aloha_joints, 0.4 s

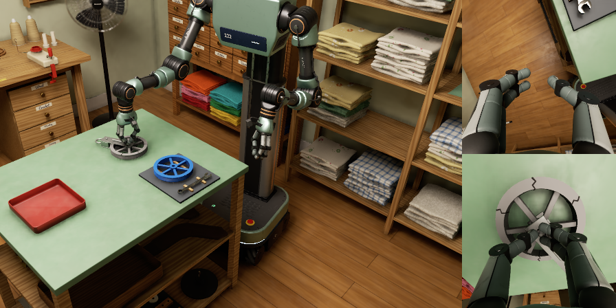R joints 27 7 69 6 -95 17, 559 -293 52, 1 0 -100, 94 -33 1, 0, tips 0 -10 145, 12 8 146, -12 8 146. L joints -8 12 125 10 -95 60, 441 272 137, 37 0 -93, -56 -80 -23, 27, tips 0 23 145, 12 -22 147, -12 -22 147. Torso joints 786. Base. Camera 1717 908 1087, -71 -42 -56, -53 85 4
[-0.135, 0.207, 2.180, 0.179, -1.650, 1.045, 0.22, 0.000, 0.023, 0.145, 0.012, -0.022, 0.147, -0.012, -0.022, 0.147, 0.464, 0.119, 1.207, 0.105, -1.666, 0.298, 0.00, 0.000, -0.010, 0.145, 0.012, 0.008, 0.146, -0.012, 0.008, 0.146, 0.786, 0.000, 0.000, 0.000]

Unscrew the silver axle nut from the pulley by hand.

[-0.134, 0.206, 2.180, 0.177, -1.651, 1.044, 0.22, 0.000, 0.023, 0.145, 0.012, -0.022, 0.146, -0.012, -0.022, 0.146, 0.468, 0.125, 1.196, 0.107, -1.665, -0.642, 0.00, 0.000, -0.005, 0.143, 0.012, 0.004, 0.145, -0.012, 0.005, 0.145, 0.786, 0.000, 0.000, 0.000]
